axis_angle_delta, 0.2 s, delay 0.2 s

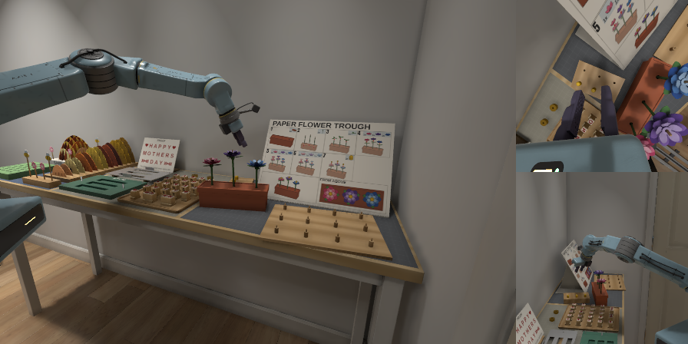R 764 226 967, 48 5 -88, 12 -99 0, 26. Camera 538 -556 1084, 33 91 -26, 94 -34 2

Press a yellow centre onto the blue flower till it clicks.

position: -1.8 5.5 -8.0; rotation: -0.08 0.46 0.88 2.7
